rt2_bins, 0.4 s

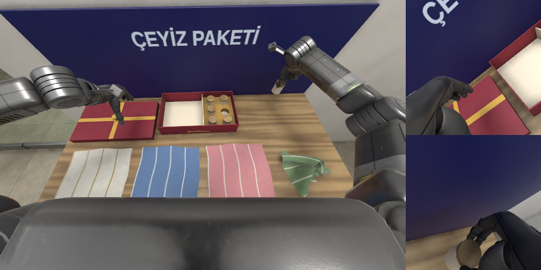R 621 -390 156, 0 0 -100, 72 -70 0, 37, tips 15 20 124, 24 73 126, 6 71 126, -10 43 56, -22 42 51. L 401 292 212, 0 0 -100, -100 0 0, 96, tips 15 12 123, 21 -106 124, 4 -106 125, -13 -107 122, -28 -104 102. Base. Head 0 60. Camera 64 0 614, 49 0 -87, 0 -100 0

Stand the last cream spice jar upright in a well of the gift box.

0 109 193 129 128 129 144 195 128 128 128 128 128 128 128 128 128 128 128 128 128 128 128 128 128 128 128 128 128 0 128 128 128 128 128 128 128 128 128 128 128 128 128 128 128 128 128 128 128 128
